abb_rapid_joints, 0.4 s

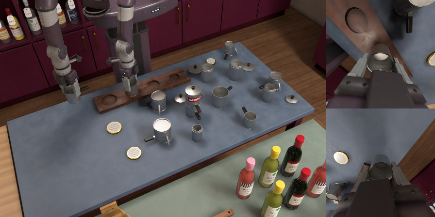R joints 47 40 26 106 2 7 2, 291 -431 972, 1 0 -100, -77 -63 -1, 61. L joints -56 61 20 82 0 16 100, 292 -150 897, 0 0 -100, 70 -71 0, 69. Torso joints 882. Base. Camera 1460 -473 1972, -63 26 -73, 43 90 -5
T_ROB_R: MoveAbsJ [46.5,40.3,25.9,106.0,2.1,7.3,2.0], vmax, fine, tool0;
T_ROB_R: g_MoveTo 60.6;
T_ROB_L: MoveAbsJ [-55.6,61.2,20.5,82.4,-0.2,15.8,100.4], vmax, fine, tool0;
T_ROB_L: g_MoveTo 69.5;
Set_torso [882.3];
Set_base [0.0,0.0,0.0];

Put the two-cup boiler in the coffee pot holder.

T_ROB_R: MoveAbsJ [46.5,40.3,25.9,106.0,2.2,7.3,1.9], vmax, fine, tool0;
T_ROB_R: g_MoveTo 50.6;
T_ROB_L: MoveAbsJ [-55.6,62.1,20.5,81.7,-0.2,15.4,100.4], vmax, fine, tool0;
T_ROB_L: g_MoveTo 59.7;
Set_base [0.2,0.3,0.0];
